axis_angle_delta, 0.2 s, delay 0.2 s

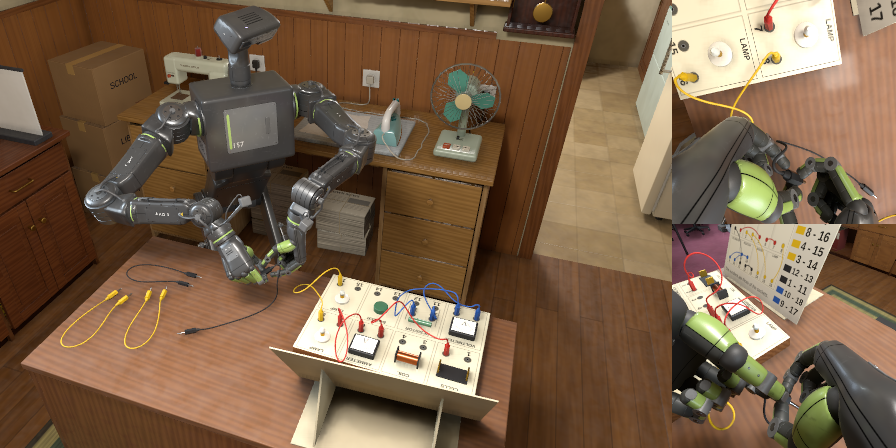R 542 -127 900, 2 58 -81, 97 -19 -12, 1, tips 19 34 106, 20 56 107, 6 45 63, -10 43 56, -22 42 51. L 543 -112 924, -20 -80 -56, -28 -50 82, 12, tips 15 -28 125, 15 -66 126, 6 -44 75, -10 -41 65, -22 -39 60. Base. Camera 1580 -431 1827, -73 36 -58, 43 90 1

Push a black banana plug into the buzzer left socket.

right position: 0.0 0.0 0.0; gripper: 0.0; thumb: 0.1 1.2 -0.7; index: 0.1 -1.1 -0.6; middle: 0.0 0.0 0.0; ring: 0.0 0.0 0.0; little: 0.0 0.0 0.0
left position: 0.1 -0.1 0.0; rotation: -0.31 -0.83 0.47 0.2; gripper: 0.4; thumb: 0.0 -0.6 0.0; index: 0.0 0.5 0.0; middle: 0.0 0.0 0.0; ring: 0.0 0.0 -0.1; little: 0.0 0.0 0.0
base: 0.0 0.0 0.0
